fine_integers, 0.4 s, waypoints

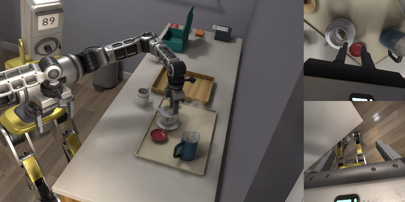R 317 -126 272, 0 0 -100, 0 -100 0, 110. L 443 388 143, 3 6 -100, 85 -53 0, 35. Base. Camera 1074 -564 1005, -50 63 -59, 73 68 10
31687,-12637,27204,31409,5,7,11000,44262,38766,14250,-27148,-15038,-902,3491,0,0,0

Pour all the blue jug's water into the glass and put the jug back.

31707,-12666,27177,31419,2,-2,11000,52076,32448,14664,-24545,-17215,-2660,3491,-5,-7,-1
